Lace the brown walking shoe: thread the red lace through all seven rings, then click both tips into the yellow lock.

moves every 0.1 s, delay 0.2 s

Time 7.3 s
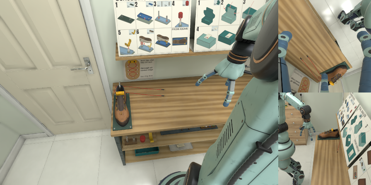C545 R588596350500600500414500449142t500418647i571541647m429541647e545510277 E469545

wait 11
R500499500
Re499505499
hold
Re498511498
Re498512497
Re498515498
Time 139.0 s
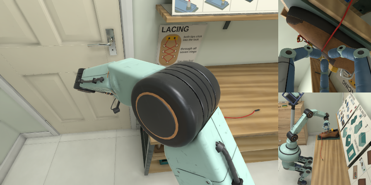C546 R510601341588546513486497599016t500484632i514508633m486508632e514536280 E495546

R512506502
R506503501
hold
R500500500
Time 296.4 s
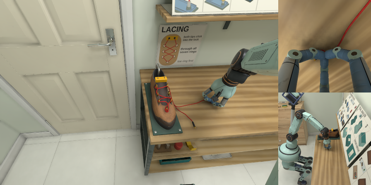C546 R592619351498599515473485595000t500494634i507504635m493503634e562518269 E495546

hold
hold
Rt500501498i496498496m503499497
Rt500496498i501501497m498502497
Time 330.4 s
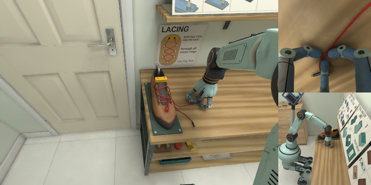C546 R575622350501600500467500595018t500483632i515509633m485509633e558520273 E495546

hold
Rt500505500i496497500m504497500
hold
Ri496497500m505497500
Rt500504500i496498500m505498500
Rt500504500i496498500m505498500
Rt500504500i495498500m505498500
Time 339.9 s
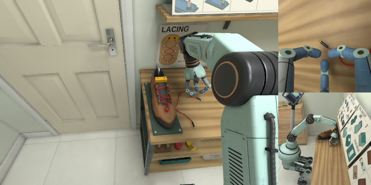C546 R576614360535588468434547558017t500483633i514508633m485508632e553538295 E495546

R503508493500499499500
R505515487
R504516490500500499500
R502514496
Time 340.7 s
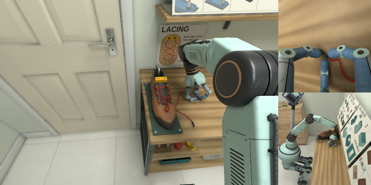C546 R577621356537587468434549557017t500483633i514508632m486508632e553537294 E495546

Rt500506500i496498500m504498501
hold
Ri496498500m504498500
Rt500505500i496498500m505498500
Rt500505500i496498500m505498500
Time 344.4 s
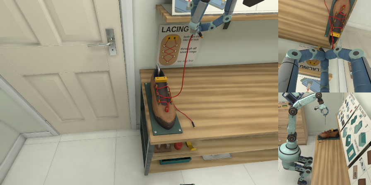C546 R539529340503596528402498520001t500494632i508505633m492505633e553510246 E495546

R443496496502490500500
R443518496500491499500
R452538497498492498500
R461552499497493498500
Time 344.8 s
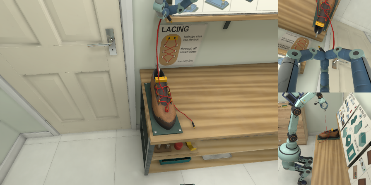C546 R515522337499595532400497505001t500494632i508505633m492505633e549511253 E495546

R469558498497494497500
R473560498497495496500
R481562498499495493500
R491561498502496491500
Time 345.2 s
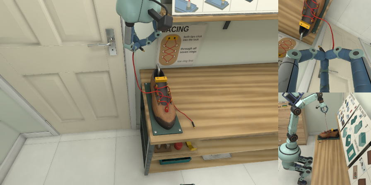C546 R498544336501596529400502496001t500494632i508505633m492505633e549511252 E495546

R503559497505497488500
R512556498507497486500
R519551499508498486500
R524545501508499486500
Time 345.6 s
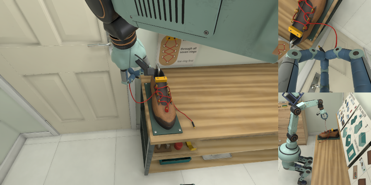C546 R497570335514593533402518491001t500494632i508505633m492505633e549511251 E495546

R529534503506501488500
R531522504504502490500
R532514505502503492500
R533511505502503492500
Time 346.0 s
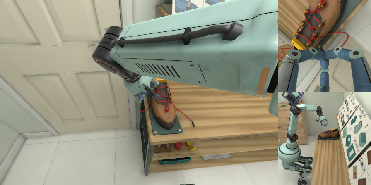C546 R508587336531585542407537493001t500494632i508505633m492505633e549511251 E495546

R528508505502503494500
R520505504501503496500
R511503502500502497500
hold
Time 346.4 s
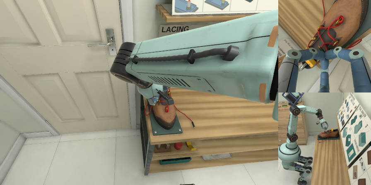C546 R521591338540581543411546498001t500494632i508505633m492505633e550511250 E495546

R500500500
hold
hold
hold
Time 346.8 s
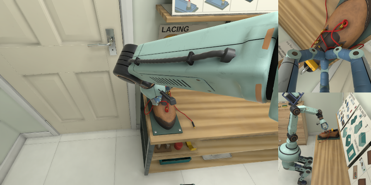C546 R523592339543580542412548499001t500494632i508505633m492505633e550511250 E495546

R500500500500499501500
R504501501500496505500
R508502502500493508500
R510503503500493508500
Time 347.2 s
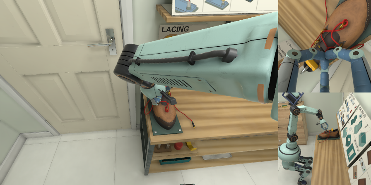C546 R523592339541581543411546497001t500494632i508505633m492505633e551511250 E495546

R509503504500495507500
R508503504500497504500
R508503503
R507504503
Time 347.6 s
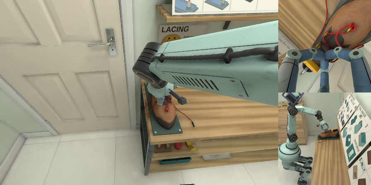C546 R527593341528584546407536489001t500494632i508505633m492505633e555509244 E495546

R507504503500501499500
R506502503500504496500
R506501503500507492500
R505501502500508490500
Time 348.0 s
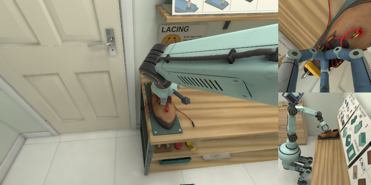C546 R530595342529584546408537490001t500494632i508505633m492505633e555509244 E495546

R503500501501506491500
R501500500502503494500
R501500500
hold
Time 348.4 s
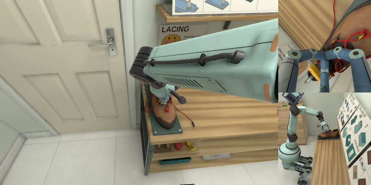C546 R532595342543579543412548499001t500494632i508505633m492505633e551510249 E495546

R500500500
Rm504497497
hold
hold
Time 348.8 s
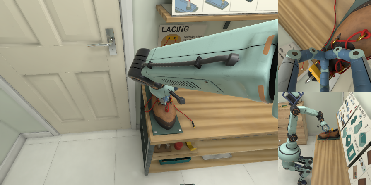C546 R532595343544579543413549500000t500494632i508505633m492505633e551511250 E495546

hold
Rm504498497
Rt500499500i498499499m502499498
Rt500497501i500500499m500500499
Rt500495501i501501500m498501500
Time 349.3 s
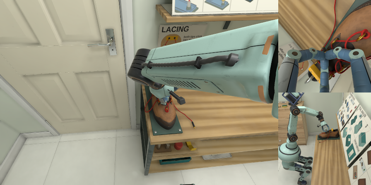C546 R532595343544579543413549500000t500494632i508505633m492504633e551511250 E495546

Ri502501500
Rt500498500m499501500
hold
hold
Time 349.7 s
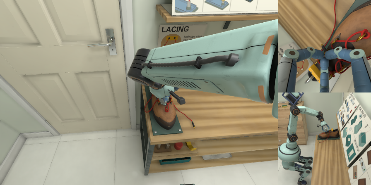C546 R532595343544579543413549500005t500489633i509505632m491505633e551511250 E495546

Rt500497500i502502500m497502500
hold
Ri502501500
hold
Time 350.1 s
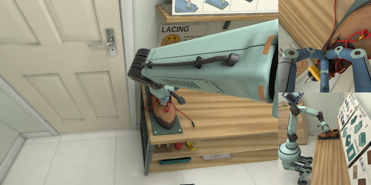C546 R532595343544579543413549500008t500488633i511506633m489506633e551511250 E495546

hold
hold
hold
hold
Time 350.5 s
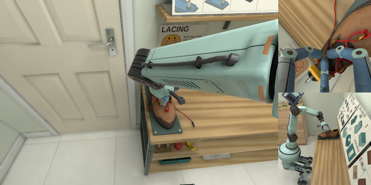C546 R532595343544579543413549500012t500486633i512507633m488507633e551511250 E495546

hold
hold
hold
hold
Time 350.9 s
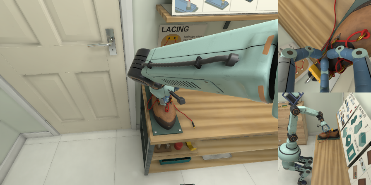C546 R532595343544579543413549500012t500486633i512507633m488507633e551511250 E495546

R502496499497505504500t500499500i501501500
R503492499493509509500
R504490499489513513500
R505490500487516516500t500499500i501501500m499501500
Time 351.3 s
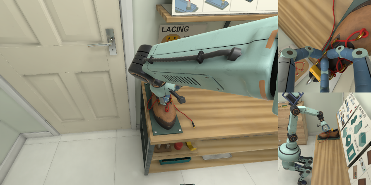C546 R533594342543582539411546502013t500486633i512507633m488507633e551511250 E495546

R507492501486519518500t500499500
R508496503486520519500
R509498504486520521500
R510499505485520521500
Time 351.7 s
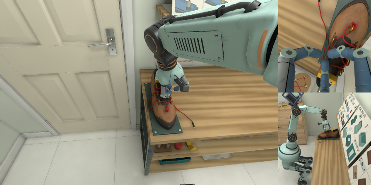C546 R535591342527595512405525519015t500485633i513508633m487508633e550512253 E495546

R510500505485520521500
R509502504485521521500
R509503502485521521500
R508503501484520521500
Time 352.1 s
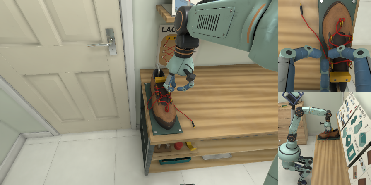C546 R538591343496599487411503545015t500484633i514508633m487508633e550515263 E495546

R508504500484520520500
R507505498483520520500
R506506496483520520500
R505507494482520520500
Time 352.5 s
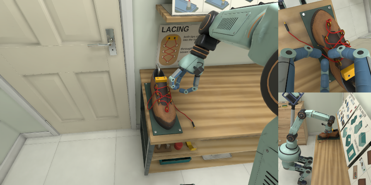C546 R541592342461587471430492571015t500484633i514508633m487508633e555521274 E495546

R504508494482519520500
R504509495482519520500
R504510500482518519500
R503510506484516517500
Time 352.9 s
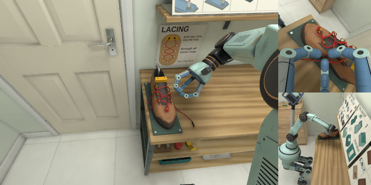C546 R542594340428562468457497590015t500484633i514508633m487508633e562525281 E495546

R501509513491510510500
R499506516497504503500
R498503510
hold
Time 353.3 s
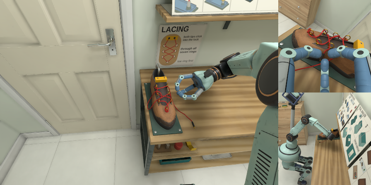C546 R542598344413541473474507596015t500484633i514508633m487508633e568532287 E495546

hold
hold
hold
hold
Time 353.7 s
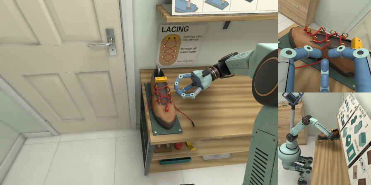C546 R542598345413541474475508596015t500484633i514508633m487508633e569533289 E495546

hold
hold
hold
hold
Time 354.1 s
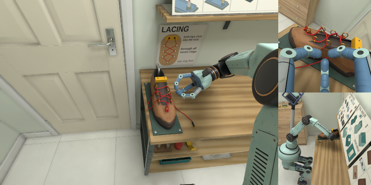C546 R542598345413541474475508596015t500484633i514508633m487508633e569533289 E495546

hold
hold
hold
hold
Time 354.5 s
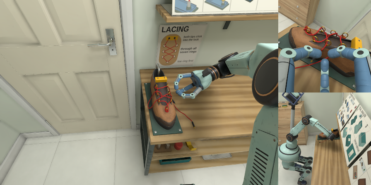C546 R542598345413541474475508596015t500484633i514508633m487508633e569533289 E495546

hold
hold
hold
hold
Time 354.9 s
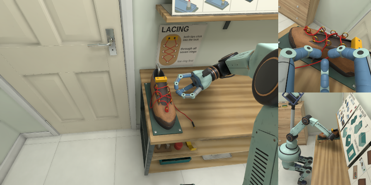C546 R542598345413541474475508596015t500484633i514508633m487508633e569533289 E495546

hold
hold
hold
hold
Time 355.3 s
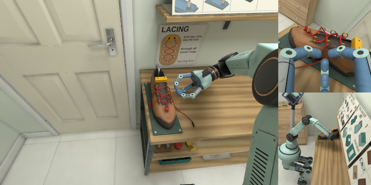C546 R542598345413541474475508596015t500484633i514508633m487508633e569533289 E495546

hold
hold
hold
hold
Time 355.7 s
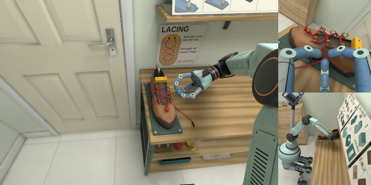C546 R542598345413541474475508596015t500484633i514508633m487508633e569533289 E495546

hold
hold
R496504497491504498500
R492507494484507496500
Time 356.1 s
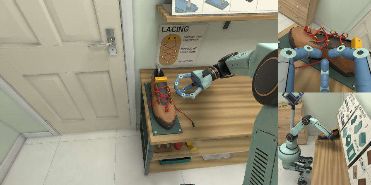C546 R542598345413541474475508596015t500484633i514508633m487508633e569533289 E495546

R489508494486506496500
R488507495492504497500
R492504497496502499500
hold
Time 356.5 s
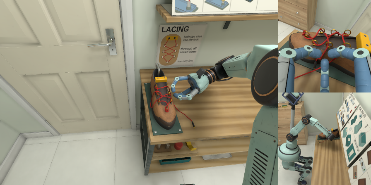C546 R538601343412540473483526595015t500484633i514508633m487508633e567532288 E495546

hold
hold
hold
R499501499
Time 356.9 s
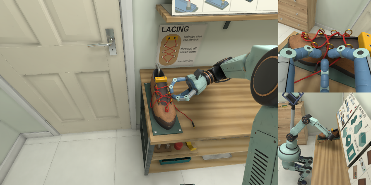C546 R537601343412540474484528595015t500484633i514508633m487508633e567532288 E495546

R498502499
R497502499
R496502499
R496501499
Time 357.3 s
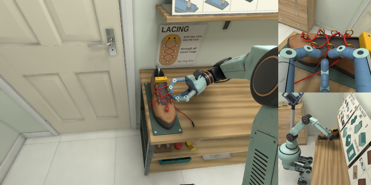C546 R537602342412540473484528595015t500484633i514508633m487508633e566532288 E495546

R496501499
R496502499
R500500500i502501501
R501499501m499500500
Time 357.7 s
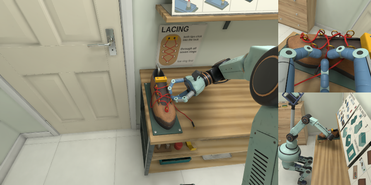C546 R535602342412540474484528595014t500484633i512507631m487508633e566532288 E495546

hold
Ri503501502
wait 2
Rt500505500i497498501m505497500
Ri496498500
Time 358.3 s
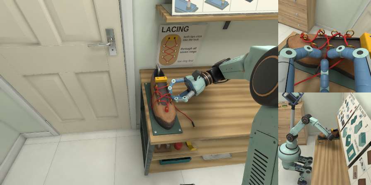C546 R536602342412540474484528595015t500484633i513507632m486508633e566532288 E495546

Rt500505500i496498500
Rt500505500i495497500m505497500
Rt500505500i495498500m505497500
Rt500505500i495497500m505497500
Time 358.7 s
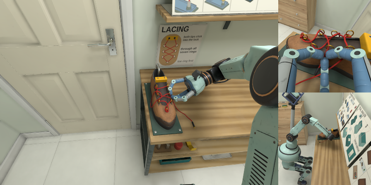C546 R536602342412540474484528595005t500490633i510505633m490505633e566532288 E495546

Rt500505499i495497499m505497499
R499500500t500506499i495497499m506497499
Rt500506499i494496498m506496498
Rt500502498i497498497m504498497
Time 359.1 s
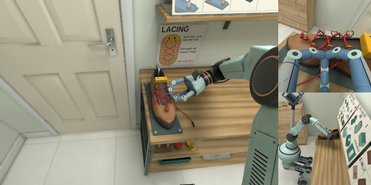C546 R536602342412540473484528595000t500494634i506504634m494503634e566532288 E495546

Rt500505496i493496494m507496494
R498501499t500507495i491494493m510495493
hold
hold
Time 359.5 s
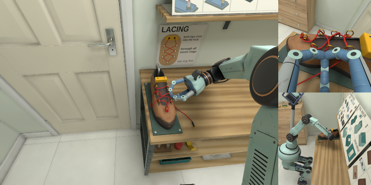C546 R536602342412540473484528595000t500494634i506504634m494504634e566532288 E495546

hold
Rm509494493
hold
R500500500
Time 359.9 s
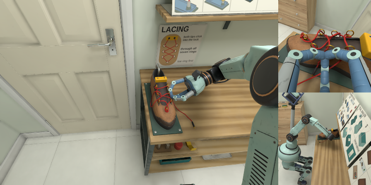C546 R536602342412540474484528595000t500495634i506504634m495504635e566532288 E495546

R502498501
R504495501t500506496i492495494m508495494
R508492502
R511489503m509494493
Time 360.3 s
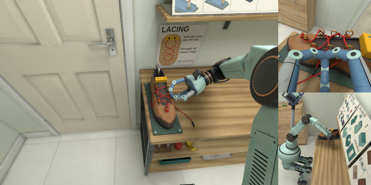C546 R536602342412540473484528595000t500494634i506504635m494504635e566532288 E495546

R513485504t500507495i491494493
R514481504
R512481503t500503498i496497497m504497496
R509485502500500500500
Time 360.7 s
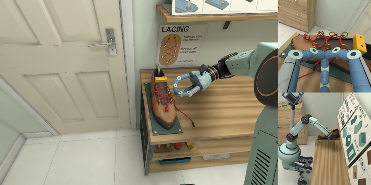C546 R541596344412540474484528595000t500494634i506504635m494504635e568532287 E495546

R505491502t500503497i495497496
R502497501t500504497m505496496
Ri496497496m505497496
Ri495497497
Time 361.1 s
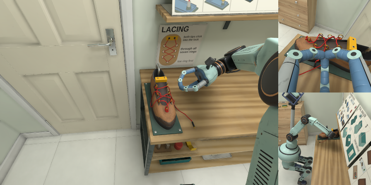C546 R545591345412541474484528595000t500494634i506504635m493504635e569531286 E495546

Rt500503498
Rt500503497i495497496m505497496
hold
hold
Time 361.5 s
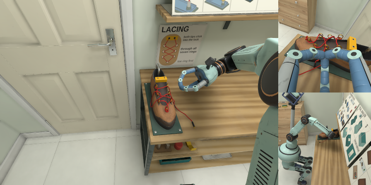C546 R545591345412540474484528595000t500494634i506504635m494504635e569531287 E495546

hold
hold
Rm505497496
hold
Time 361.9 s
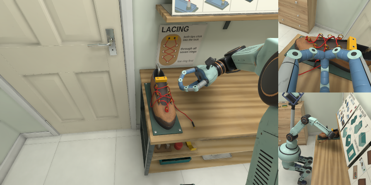C546 R545591345412540474484528595000t500493633i506504634m494504635e569531287 E495546

hold
Ri495498497
hold
Rt500503498m505498496
